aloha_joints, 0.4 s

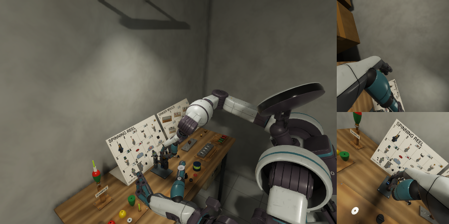R joints 136 11 -90 107 73 -93 92, 632 187 145, -17 -5 -98, 98 4 -17, 0, tips 45 96 117, 44 142 147, 7 50 80. L joints 29 43 74 134 89 -75 100, 451 531 409, 69 -72 12, -72 -65 24, 119, tips 21 14 152, 30 -130 154, 6 -130 154. Torso joints 294. Base. Camera 170 866 817, 54 -73 -41, -81 -58 -3
[0.508, 0.743, 1.284, 2.347, 1.559, -1.312, 1.748, 1.00, 0.021, 0.014, 0.152, 0.030, -0.130, 0.154, 0.006, -0.130, 0.154, 2.370, 0.197, -1.571, 1.867, 1.281, -1.619, 1.606, 0.00, 0.045, 0.096, 0.117, 0.044, 0.142, 0.147, 0.007, 0.050, 0.080, 0.294, 0.000, 0.000, 0.000]

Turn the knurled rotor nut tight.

[0.508, 0.744, 1.285, 2.347, 1.560, -1.312, 1.750, 1.00, 0.021, 0.013, 0.152, 0.030, -0.130, 0.154, 0.006, -0.130, 0.154, 2.379, 0.209, -1.582, 1.858, 1.284, -1.605, 1.594, 0.00, 0.044, 0.096, 0.118, 0.038, 0.141, 0.148, 0.007, 0.050, 0.080, 0.294, 0.000, 0.000, 0.000]
